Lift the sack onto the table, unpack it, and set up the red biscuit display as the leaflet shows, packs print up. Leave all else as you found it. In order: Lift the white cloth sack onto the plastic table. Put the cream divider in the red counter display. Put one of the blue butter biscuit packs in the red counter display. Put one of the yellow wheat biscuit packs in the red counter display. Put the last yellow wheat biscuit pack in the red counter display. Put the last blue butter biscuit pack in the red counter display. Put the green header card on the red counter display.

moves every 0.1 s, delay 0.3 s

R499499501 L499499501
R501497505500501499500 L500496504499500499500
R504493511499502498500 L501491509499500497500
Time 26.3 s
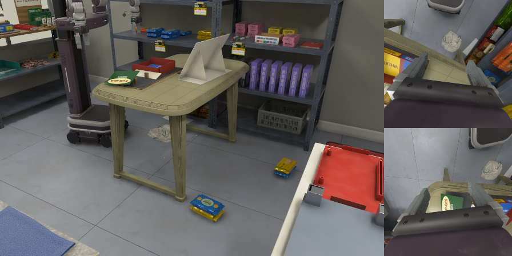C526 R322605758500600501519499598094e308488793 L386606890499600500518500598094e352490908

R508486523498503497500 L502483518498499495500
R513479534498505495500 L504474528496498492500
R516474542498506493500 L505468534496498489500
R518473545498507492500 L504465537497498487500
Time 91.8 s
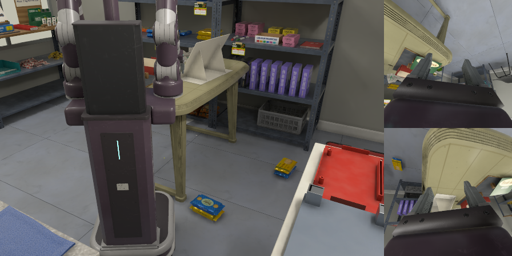C526 R480615654501588547400500503074e478512581 L369616647493588546401500484074e382513575

B471450503
B472453503
B474455503
B475458503
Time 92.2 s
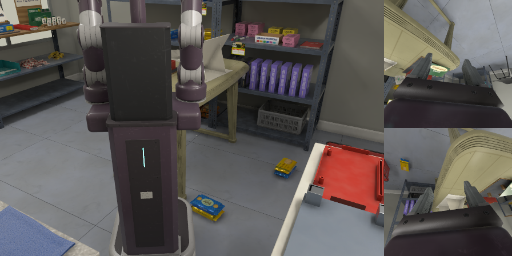C526 R504615642501588547400500502074e503512569 L393616633492588546401500483074e407513562

B477462502
B479465502
B482469502
B484472502
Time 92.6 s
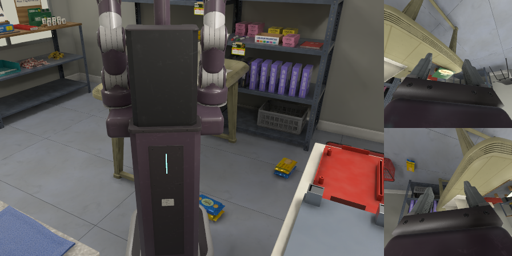C526 R524616632500588547400500501074e523512559 L413616623492588546402500482074e427513551

B486476501
B488480501
B490484501
B493488501
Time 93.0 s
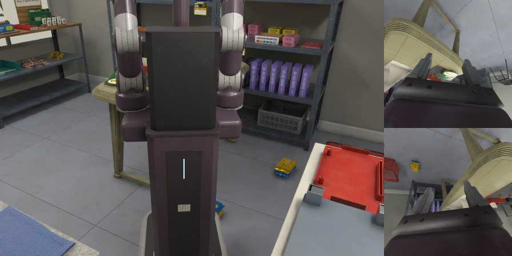C526 R538616625500588547400500501074e538512553 L427616615491588546402500482074e442513544

B495492501
B498496500
hold
hold
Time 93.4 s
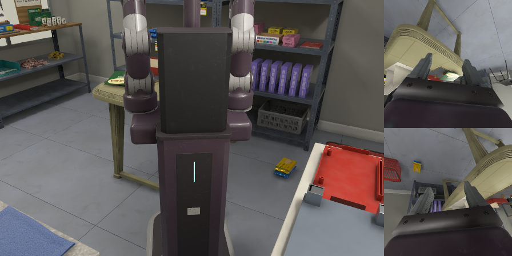C526 R545615622500588547400500500074e545512549 L435616611491588546402500481074e450513540

hold
hold
hold
R500501500 L500501500
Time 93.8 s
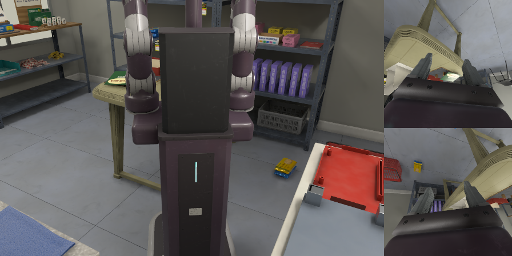C526 R546616621500588547400500500074e546512548 L436616611491588546402500481074e451513540

R500504500e500505500 L500504500e500505500
R500508499e500510499 L500508500e500510499
R500513499e500514498 L500512499e500514499
R500517500e500518500 L500517499e500518500
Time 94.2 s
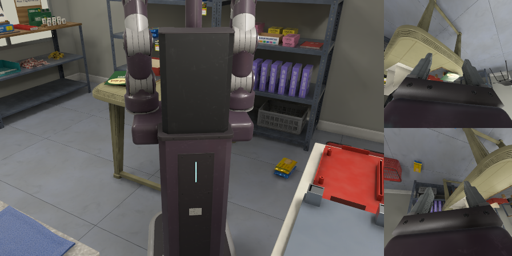C526 R546616621500588547400500500074e546512549 L436616611491588546402500481074e451513540

R500521500e500520501 L500521500e500521501
R500524500e500521504 L500525500e499522503
R500525500e500521504 L500525500e499522504
R500523499e500522502 L500523499e500522502
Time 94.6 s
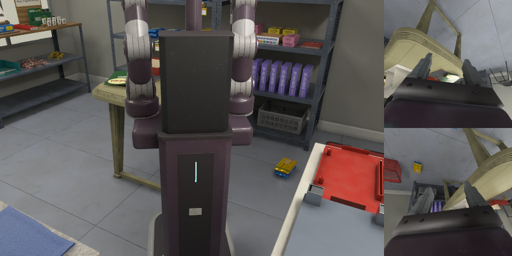C526 R546622622500588547400500500074e546518549 L436622611491588546402500481074e451518540

R500521499e500521499 L500521499e500521500
R500520500e500521499 L500520499e500521499
R500520500e500521499 L500520500e500521499
R500520500e500521499 L500520500e500521500
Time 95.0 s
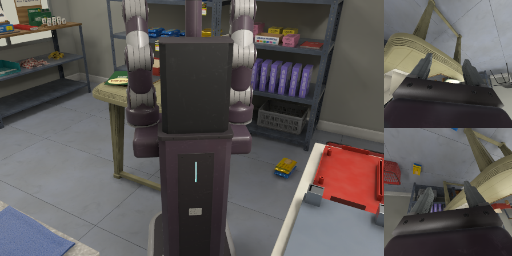C526 R546632621500588547400500500074e546527550 L436633611491588546402500481074e450528541

R500519500e500521499 L500520500e500521499
R500520500e500521499 L500520500e500521499
R500521499e500521500 L500521500e500521500
R500521499e500521500 L500521499e500521500
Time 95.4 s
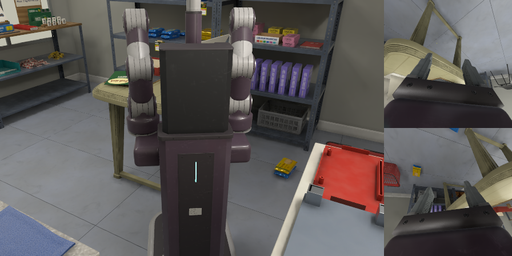C526 R546642621500588547400500500074e546537550 L436642611491588546402500481074e450537541

R500520500e500521500 L500520499e500521499
R500521500e500522500 L500521499e500521500
R500520500e500521499 L500520500e500521499
R500520500e500521499 L500520500e500521499
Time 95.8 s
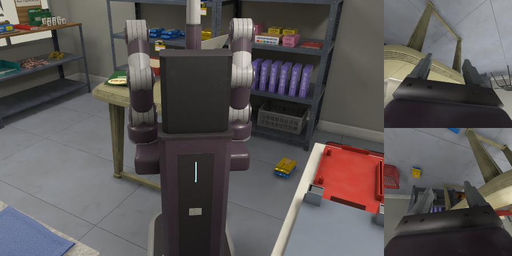C526 R546651621500588547400500500074e546546550 L436651611491588546402500481074e450547541

R500521499e500521501 L500521500e500521501
R500520499e500521499 L500520500e500521500
R500520500e500521499 L500520500e500521499
R500520500e500521500 L500520499e500521499
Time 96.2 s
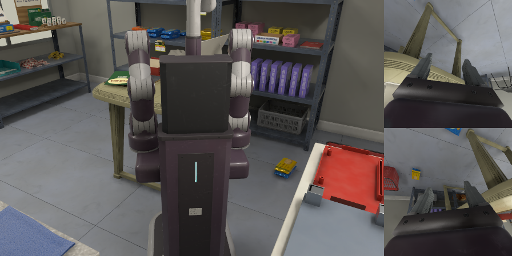C526 R546660622500588547400500500074e546555550 L436660611491588546402500481074e450556541

R500520500e500521500 L500520500e500521500
R500521500e500521500 L500521500e500521500
R500522499e500522500 L500522500e500522500
R500520499e500522498 L500520499e500521498
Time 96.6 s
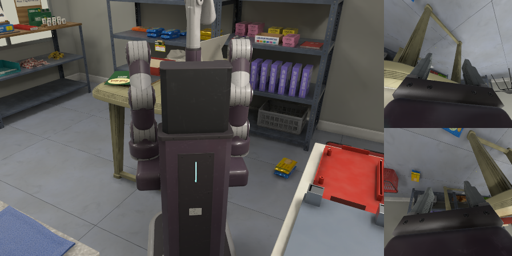C526 R546669621500588547400500500074e546564550 L436670611491588546402500481074e450565541

R500515500e500520495 L500515499e501519496
R500511500e500517495 L500511500e501516495
R500508499e500510498 L500508500e500511498
hold
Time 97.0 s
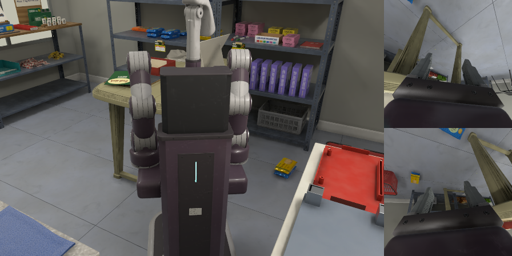C526 R546679621500588547400500500074e546574550 L436679611491588546402500481074e450575541

R500501500
hold
hold
hold
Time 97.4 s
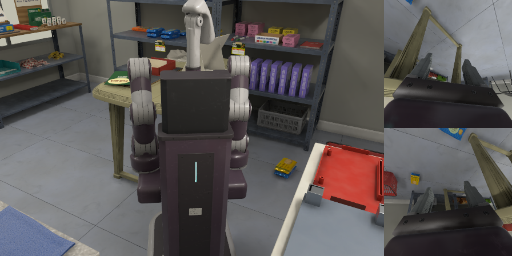C526 R546682621500588547400500500074e546579548 L436683611491588546402500481074e451580540

R500502500 L500502500
R500506500e500507500 L500506500e500506500
R500511499e500513498 L500511500e500512499
R500515499e500517498 L500515499e500517498
R500518500e500519500 L500518499e500519500
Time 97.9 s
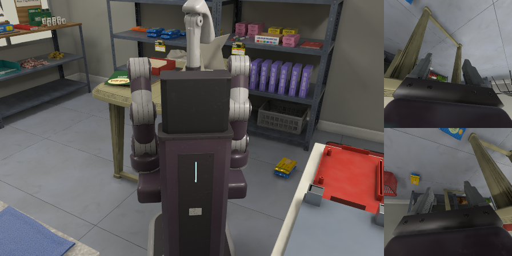C526 R546682622500588547400500500074e546579549 L436683611491588546402500481074e451580540

R500523500e500521503 L500523500e499521502
R500526500e500521506 L500526500e499522505
R500523500e500521503 L500523500e499521503
R500519500e500520499 L500520499e500520500
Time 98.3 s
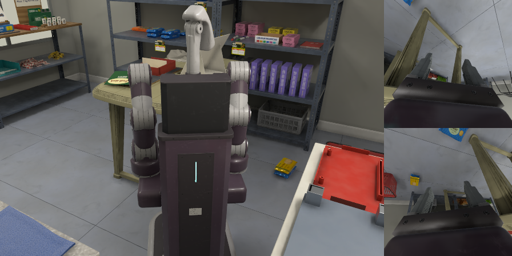C526 R546688621500588547400500500074e546585549 L436688611491588546402500481074e451586540

R500518500e500520499 L500519499e500520499
R500520500e500520500 L500520500e500521500
R500521500e500521500 L500520500e500521500
R500521499e500521500 L500521500e500521500
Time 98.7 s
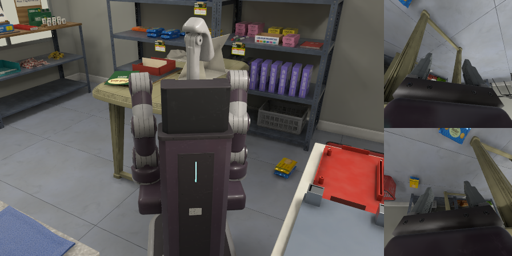C526 R546699621500588547400500500074e546594550 L436700611491588546402500481074e450595541

R500519499e500520499 L500520500e500521500
R500520500e500520500 L500520500e500520500
R500520500e500521500 L500520499e500520500
R500519500e500521499 L500519500e500520499
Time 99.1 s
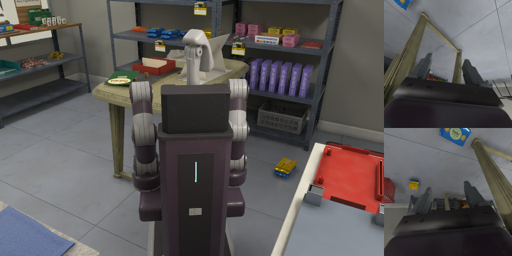C526 R546709621500588547400500500074e546604550 L436709611491588546402500481074e450605541

R500519500e500520500 L499519500e500520500
R500519500e500520500 L500519500e500520500
R500521500e500520501 L500521500e500520500
R500519500e500520499 L500520499e500520499
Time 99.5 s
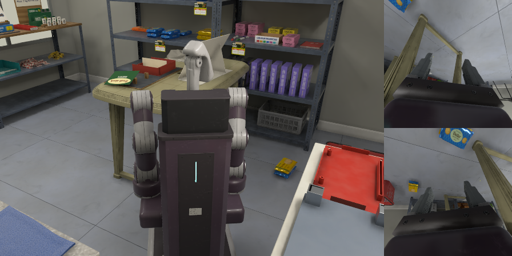C526 R546718621500588547400500500074e546613550 L436718611491588546402500481074e450614541

R500519499e500520499 L500519500e500520499
R500520499e500520500 L500519500e500520500
R500520500e500521500 L500520500e500520500
R500520500e500521500 L500520499e500521500
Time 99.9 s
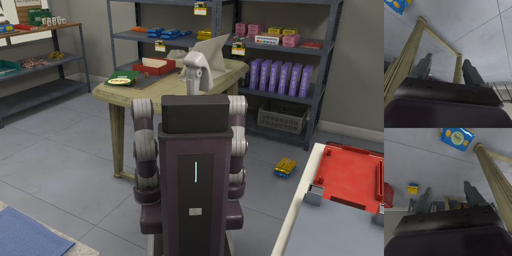C526 R546727622500588547400500500074e546621550 L436727611491588546402500481074e450623541

R500520500e500520500 L500520499e500520500
R500519500e500520500 L500519500e500520500
R500519500e500520500 L500520500e500520500
R500519500e500520499 L500519500e500520500
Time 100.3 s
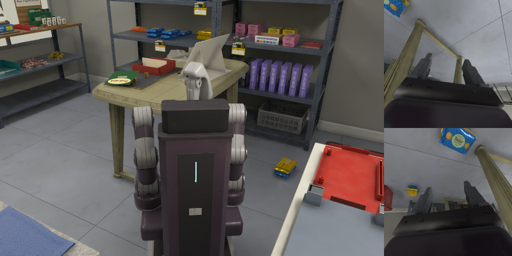C526 R546735621500588547400500500074e546630550 L436736611491588546402500481074e450631541

R500518500e500520498 L500517500e500520498
R500514500e500519495 L500514500e501519495
R500510499e500514495 L500510500e501514496
R500505499e500507498 L500505500e500507498
